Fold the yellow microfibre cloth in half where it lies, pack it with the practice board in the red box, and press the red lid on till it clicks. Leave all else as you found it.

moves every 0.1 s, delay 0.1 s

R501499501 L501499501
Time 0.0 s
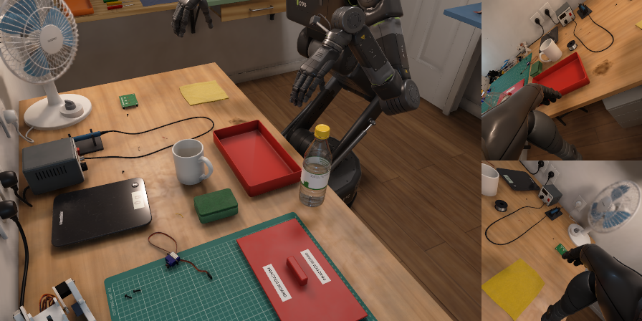C540 R463620557500600500420500440096t515488623i521606624m504606625r487607622l472604602e457595643 L549643491500600500580500560096t515512623i521394624m504394625r487393622l472396602e621652500

hold
Ri501500500r500489501l500498501
Ri502500500m501500500r500458494l502476507
Rm502500500r502436467l506446496
Rm502500500r503448447l507438468
Ri501500500r502476454l504461454
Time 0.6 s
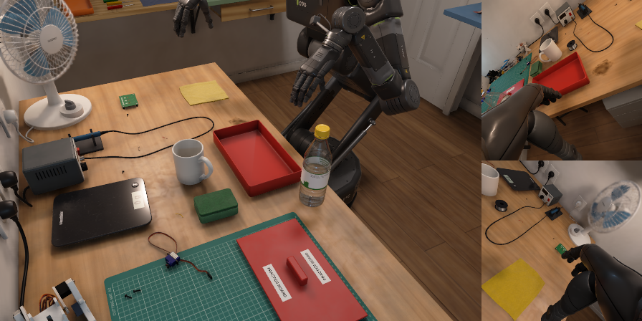C540 R463620557500600500420500440096t515488623i523605624m505606625r488552604l476565606e457595643 L549643491500600500580500560096t515512623i521394624m504394625r487393622l472396602e621652500

Rr501496475l501488464
Rr500500493l500500483
Ri500498501r500500496l501500495
R500505499500501500500t500506501i500491501m500494500r500500498l501500497
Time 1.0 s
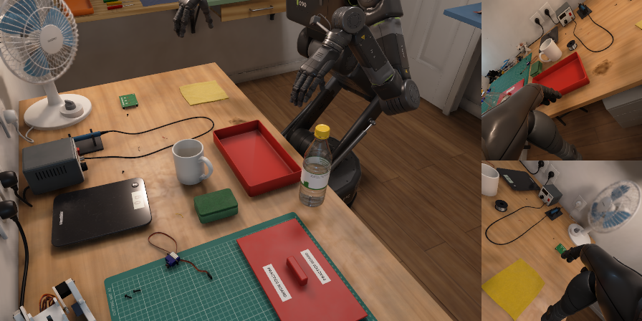C540 R463620557500600500420500440096t515488623i524605624m506606625r490540568l478539562e457595643 L549643491500600500580500560096t515512623i521394624m504394625r487393622l472396602e621652500

R499514496500503500500t500511501i500486501m500488500l501500498
R499526493500505501500t500511501i500488500m500488500
R498536490499508501500t500512500i500490499m500488500
R498543488499509501500t500513500i500489500m500488500
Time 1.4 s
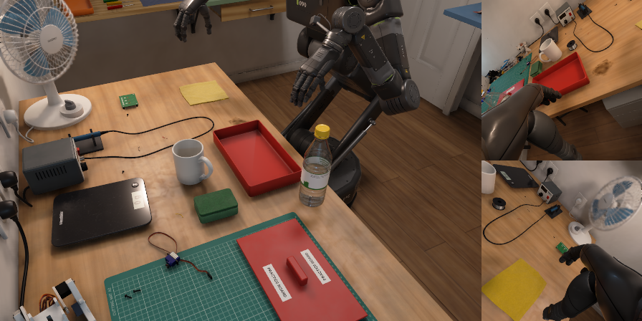C540 R462627554500600500417500444079t515499624i523591625m506595625r490540566l479539560e458600640 L549643491500600500580500560096t515512623i521394624m504394625r487393622l472396602e621652500

R498545486499510501500t500513500i500488500m500488500
R499544487500509501500t500513500i500487500m500488500e504520486
R499543488500509501500t500511500i500488500m500488500e505519485
R499536490499508501500t500510500i500495500m500488500e505517487
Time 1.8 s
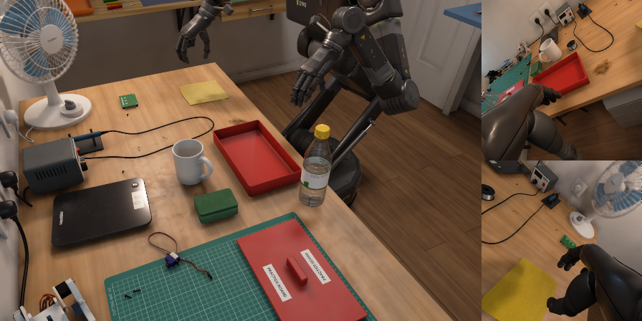C540 R461646549499600500410499456049t515514624i523576625m506580625r490540566l479539560e459609634 L549644491500600500580500560096t515512623i521394624m504394625r487393622l472396602e621652499

R499527492499506500500t500508500i500495500m500495500 L500499501
R499514496t500502500m500496500
R500505499500501500500t500503500
Rt500504499i500498499m500496499
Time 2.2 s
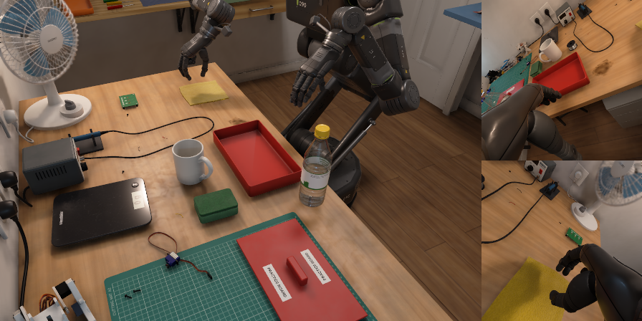C540 R461656545499600499407499462034t515522624i523570625m506572625r490540566l479539560e461613631 L549644491500600500580500560096t515512623i521394624m504394625r487393622l472396602e621653499

Rt501515497i499493499m500492498r500501498l500500498
Rt500503500i500499500m500498500r500501500l500500499
Rt500497501i500502501m500502501l500500501
Rr500500501l500500501
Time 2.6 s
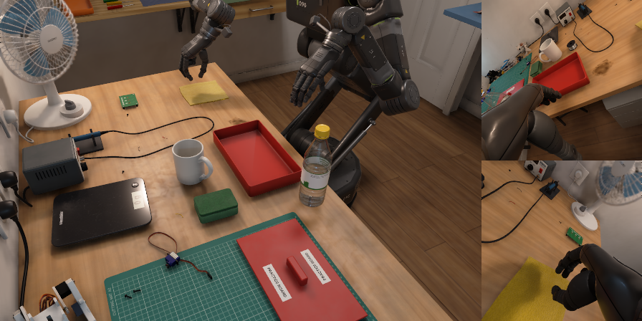C540 R461656545499600500407498463021t515530623i523566625m506566625r490541565l479539559e461613631 L549644491500600500580500560096t515512623i521394624m504394625r487393622l472396602e621653499

R501498502
hold
hold
hold
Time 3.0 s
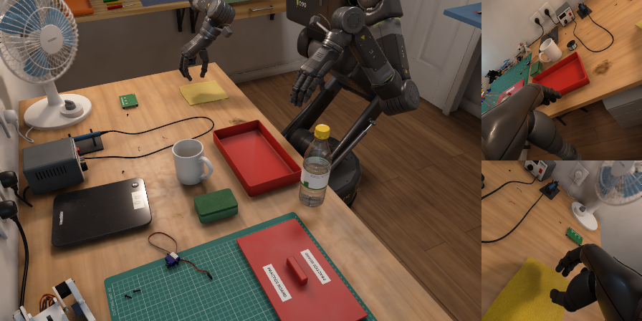C540 R461656546498600500407498462031t515524624i523570626m506570626r490541566l478539560e461613631 L549644491500600500580500560096t515512623i521394624m504394625r487393622l472396602e621653499

R494505499
R488512497
R483520495
R483524494
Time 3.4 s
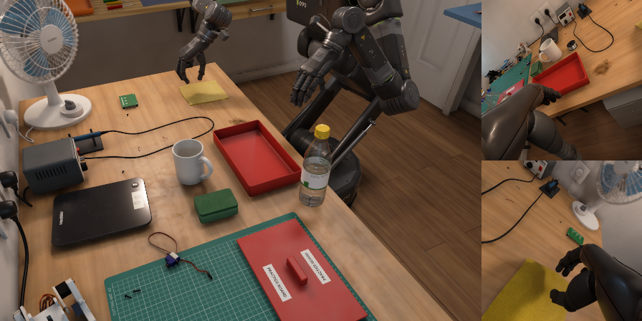C540 R457660544499600500407499463031t515524624i523570626m506570626r490541566l478539560e461615631 L549644491500600500580500560096t515512623i521394624m504394625r487393622l472396602e621653499

R488526496
R495522498
R500517500
R501512501
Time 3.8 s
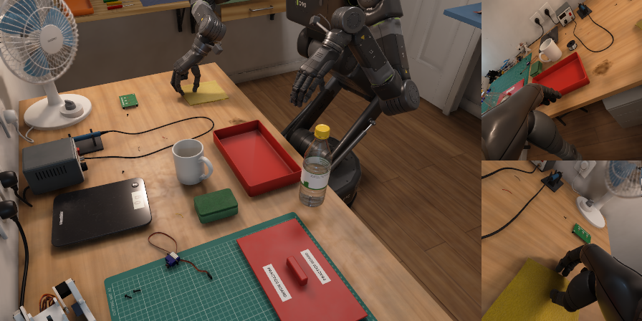C540 R453670543499600500407499462031t515524624i523570626m506570626r490541566l478539560e463619631 L549644491500600500580500560096t515512623i521394624m504394625r487393622l472396602e621653499

hold
hold
hold
R500504501t500503500i500497500m501497500
Rt500505500i500494500m500495500e500498500
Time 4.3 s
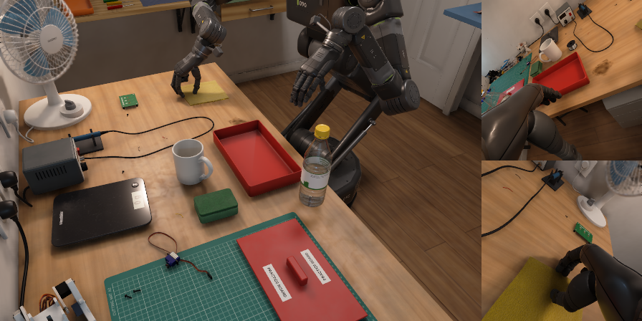C540 R453671543499600499407498463030t515524624i523569626m506569625r490541566l478539560e463620631 L549644491500600500580500560096t515512623i521394624m504394625r487393622l472396602e621653499

Rm500495500
Rt501505500i500494500m500495500
Rt501505500i500494500m500495500
Rt501501500i500494500m500495500
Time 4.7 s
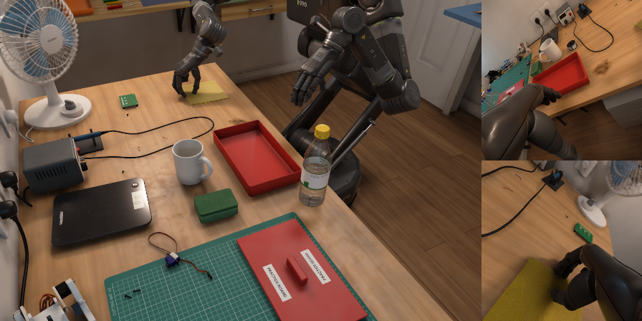C540 R454671542499600499407498462021t514526625i523562626m506563625r490541566l478539560e463619631 L550644491500600500580500560096t515512623i521394624m504394625r487393622l472396602e621652500

Ri500494500m500495500
Ri500494500m500495500
Ri500494500m500495500
Ri500493499m500495500
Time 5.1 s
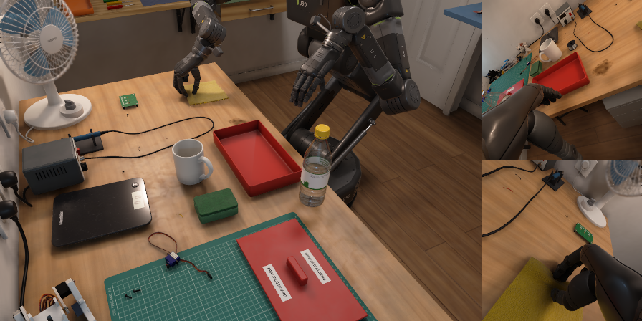C540 R454671542499600499407498462015t514526625i524555626m506557625r490541566l478539560e463619631 L550644491500600500580500560096t515512623i521394624m504394625r487393622l472396602e621652500

Ri500493499m500495500
Ri500494499m500495500
Rm500495500
Rm500495500
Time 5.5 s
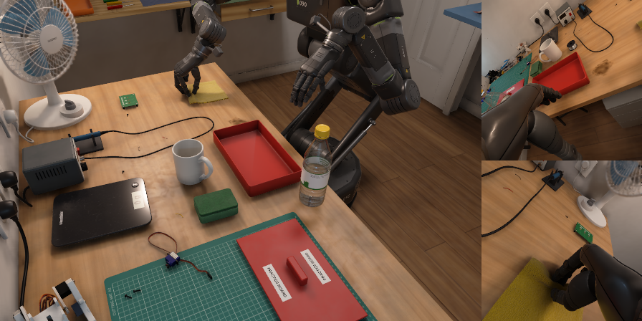C540 R453671542499600499407498462009t514526625i524548625m506551625r490541566l478539560e463619631 L550643491500600500580500560096t515512623i521394624m504394625r487393622l472396602e621652500

Rt501505500m500500499
Rt501510499i499497499m500499499r500500499l500500499
Rt502515497i498495498m500497498r500500497l501500497
Rt502516496i498494497m499495498
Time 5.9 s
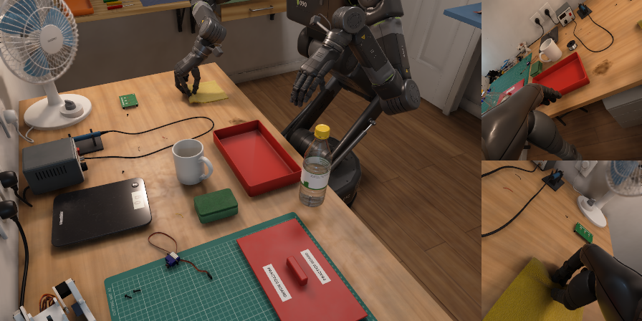C540 R454671542499600499407499462005t514528625i523547625m506549624r490541565l478539559e463619631 L550643491500600500580500560096t515512623i521394624m504394625r487393622l472396602e621652500

Rt502514496r500500497
R500504502r500500497l501501497
R500503502m500497499
R501496503i498495498r500500497
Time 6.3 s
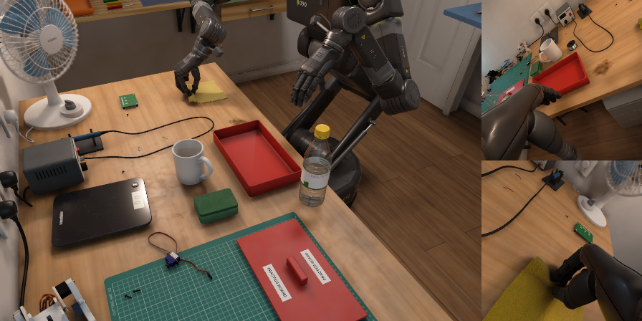C540 R454671542499600499407498462001t514531624i524546624m505547624r490540561l479540555e463619631 L550643491500600500580500560096t515512623i521394624m504394625r487393622l472396602e621652500

R503487503r500500497l500500498
R507479504499500501500l500500498
R511475505r500501497l500500498
R518475507499500502500l500501498
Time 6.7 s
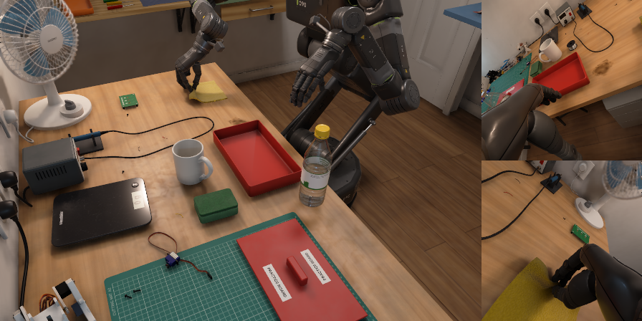C540 R455665543498600499407498463001t514531624i523546624m506547624r490540559l479540553e462618631 L549644491500600500580500560096t515512623i521394624m504394625r487393622l472396602e621652500

R523480509499501503500
R526493510499500503500r499501499e500500499
R526506510499500502500l500501499e501505499
R521512509500500502500r499501499
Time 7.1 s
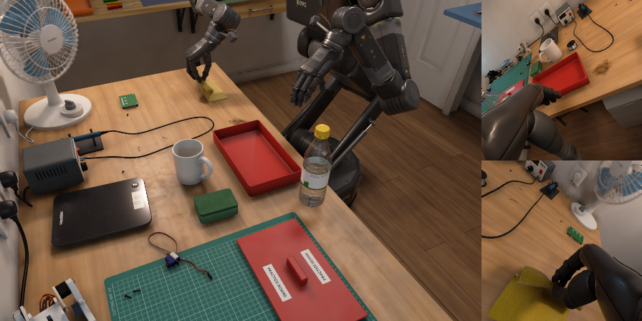C540 R465660547494600497407494463001t514531624i523546624m506547624r490542557l479541551e462616632 L549644491500600500580500560096t515512623i521394624m504394625r487393622l472396602e621652500

R516512506r500501499
R509508503500500501500
hold
Rr500501500
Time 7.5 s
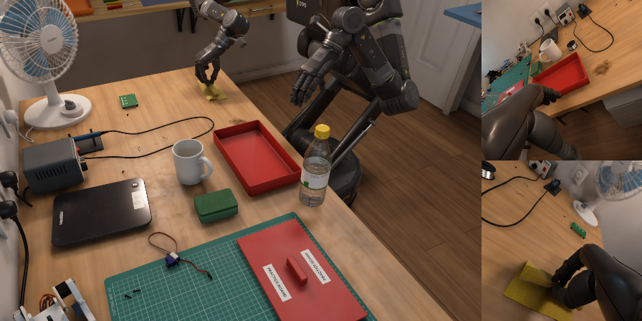C540 R470664549492600497407492463001t514531624i523546624m506547624r490543556l478542551e463619631 L549643491500600500580500560096t515512623i521394624m504394625r487393622l472396602e621653499

R500499501
hold
R501499501t501508498i500499500m500501500r500500501l500500501
R502500502t501493501i503518504m501520503r500499502
R504502503t501475501i504538503m501534503r500499505l501498505
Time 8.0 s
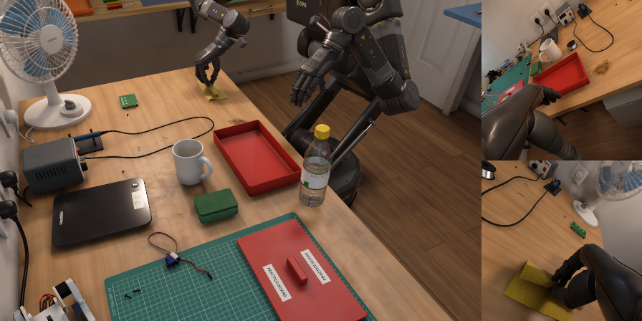C540 R470664549492600497408492463004t515532624i525550626m506551625r490543557l478542551e463620631 L549644491500600500580500560096t515512623i521394624m504394625r487393622l472396602e621653499

R506502504500500498500t500468500i501540501m500542500r500498505l501498508
R509502504501500497500i498532497r500499504l501498507
R511501505501500497500t500487499i497517497m499516498
R513501506502500497500r500500502
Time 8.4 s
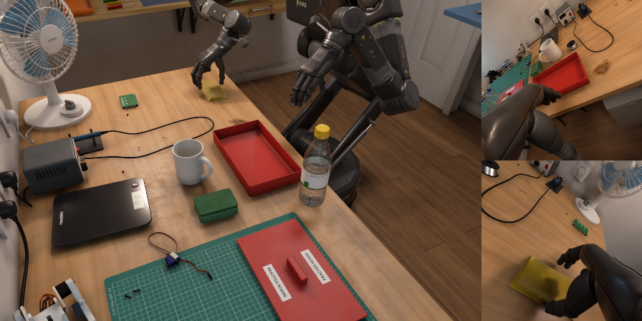C540 R474666550495600498407495463076t515501624i525592626m506592625r490541562l479539559e463621631 L549644491500600500580500560096t515512623i521394624m504394625r487393622l472396602e621653499

R514501507502500496500m500502500r500500502l500500501
R515501507502500496500r500500502
R515501507501500496500r500500502
R516500506501500496500e501501498
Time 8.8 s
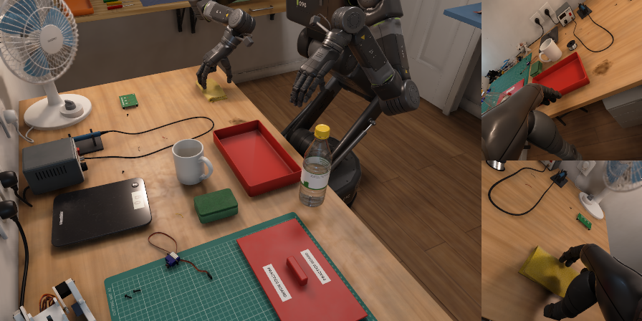C540 R480666553501600500407501463080t515499624i524594626m506594625r490541564l479539560e464623631 L549644491500600500580500560096t515512623i521394624m504394625r487393622l472396602e621653499

R514499506501500497500e501499498
R513497506501500497500r500499501
R512496506501500498500
R509492505501500499500
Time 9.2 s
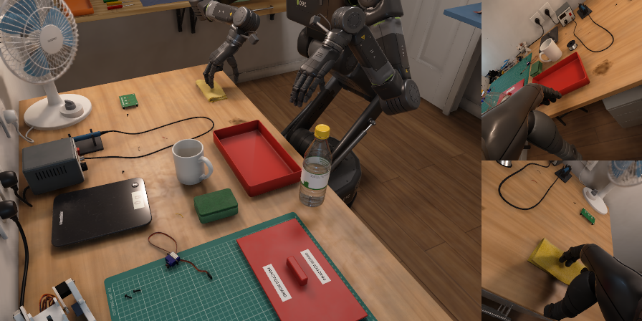C540 R486666555505600502407505463080t515499624i524594626m506594625r490540566l479539560e464623630 L549644491500600500580500560096t515512623i521394624m504394625r487393622l472396602e621652500

R506488504
R500485500500500500500
R492483497499500501500
R484485494499500502500
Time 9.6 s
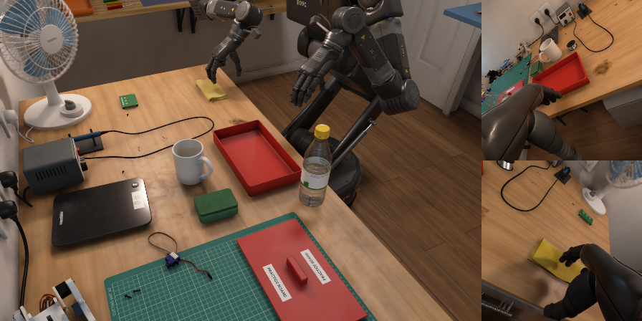C540 R486661555505600502407505463080t515499624i524594626m506594625r490540566l479539560e464622629 L549644491500600500580500560096t515512623i521394624m504394625r487393622l472396602e621652500

R477489492499500503500
R474493491498500504500
R476498492498500504500e497493503
R482500494498500503500
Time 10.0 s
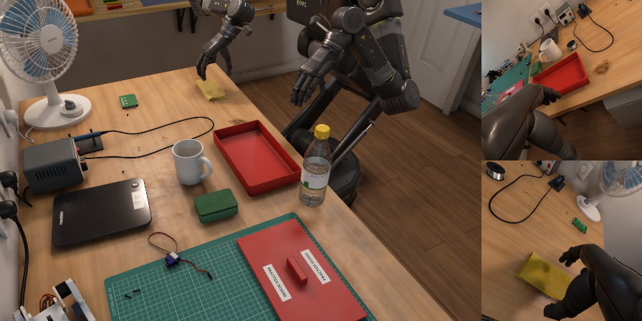C540 R476658551500600500407500463080t515499624i524594626m506594625r490540566l479539560e462617630 L549644491500600500580500560096t515512623i521394624m504394625r487393622l472396602e621652500

R491500497499500502500
hold
hold
hold
hold
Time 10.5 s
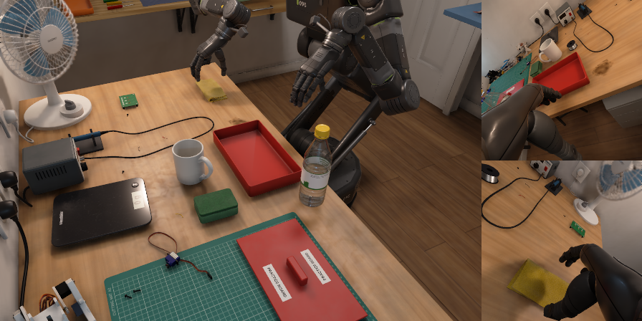C540 R473658550498600499407498463080t515499624i524594626m506594625r490540566l479539560e462617630 L549644491500600500580500560096t515512623i521394624m504394625r487393622l472396602e621652500

R501500501
hold
hold
R501499501
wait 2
R501509501
